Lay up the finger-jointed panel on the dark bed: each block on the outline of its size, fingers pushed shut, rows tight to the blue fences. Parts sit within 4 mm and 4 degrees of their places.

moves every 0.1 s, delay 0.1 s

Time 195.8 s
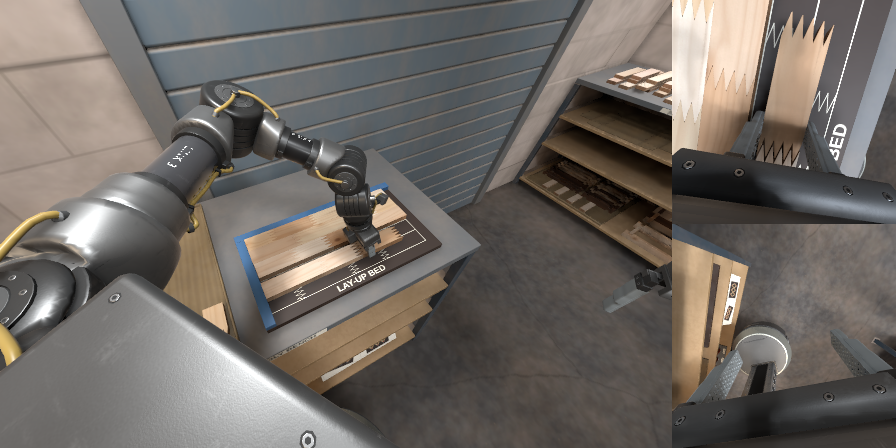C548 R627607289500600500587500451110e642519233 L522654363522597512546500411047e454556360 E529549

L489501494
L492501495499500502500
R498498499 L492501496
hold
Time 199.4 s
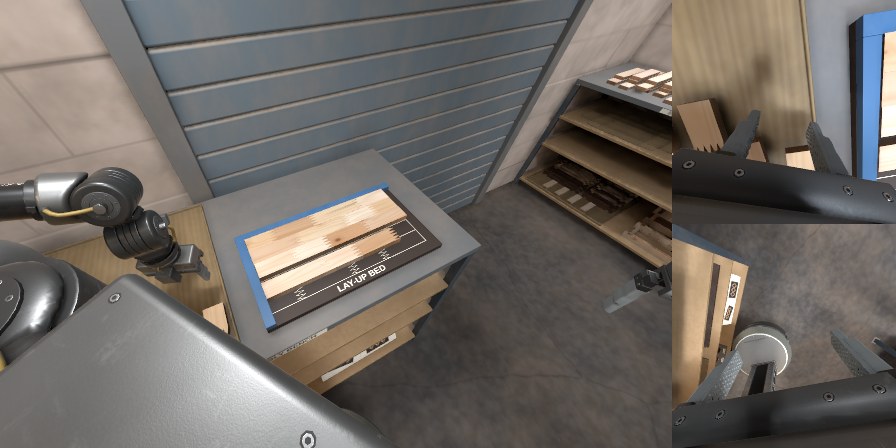C548 R627607289500600500587500451110e643519233 L410645332498599516599500513058e359556305 E529549

L458499470499480500500e484486444
L459500471499482500500
L466499475499485500500
L473500481499488500500
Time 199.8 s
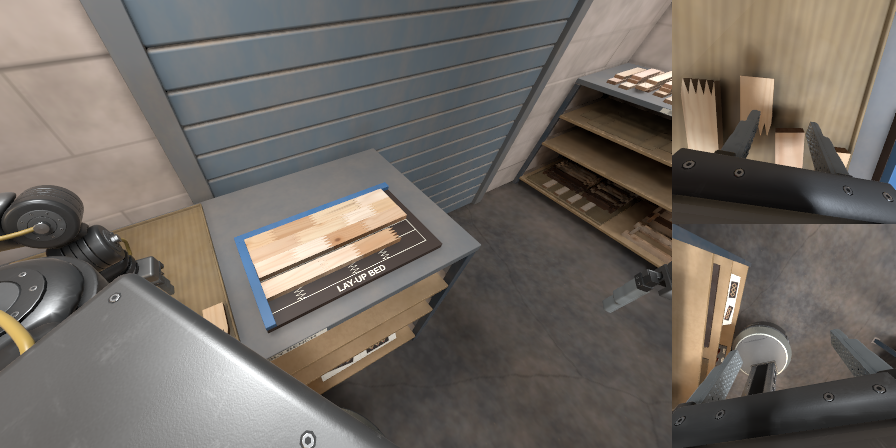C548 R627606289500600500587500451110e643519233 L393644320495599513592500539058e352551282 E529549

L481500487500491500500
L490500494
hold
hold
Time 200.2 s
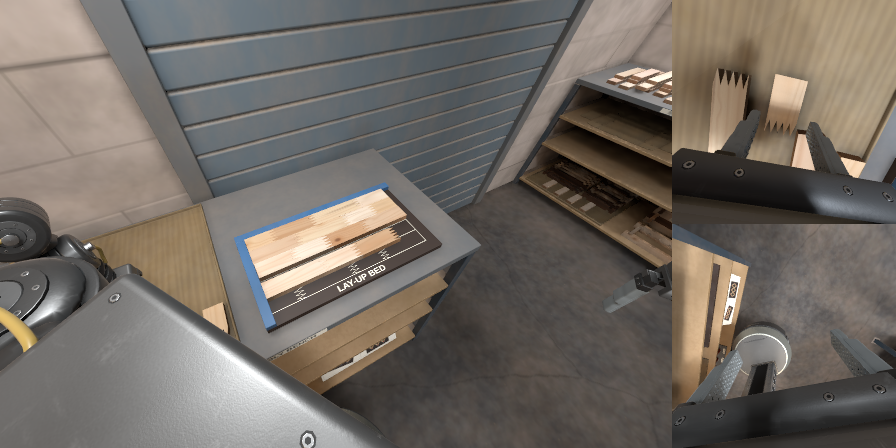C548 R627606289500600500587500451110e643519233 L386644316493599513588500548058e351549270 E529549

hold
L501510500
L501521500e500510506
L500528500e500514507
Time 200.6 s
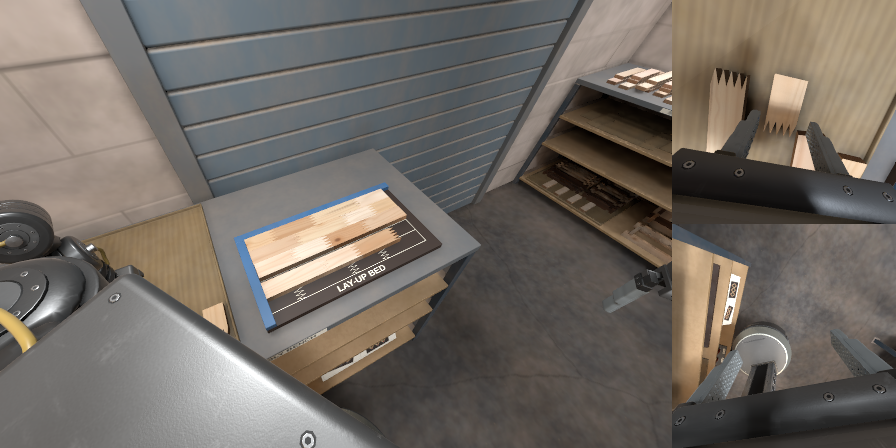C548 R627606289500600500587500451110e643519233 L387647316493599512588500548058e351550270 E529549

L500528500e501514507
Re500498501 L500523500e501513506
L500516500e501508504
L500509500500500500500e501503503
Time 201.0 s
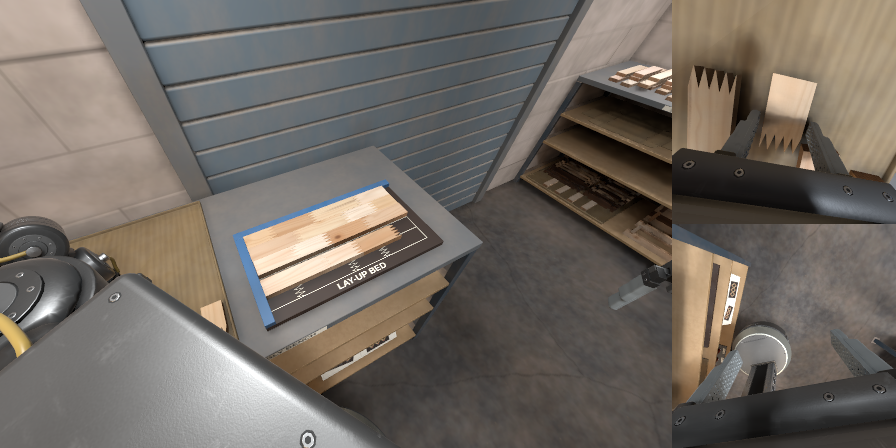C548 R627604289500600500587500451110e642518232 L387655316493599512588500548058e351554273 E529549

Le500503500
hold
L500500500500500500475
hold
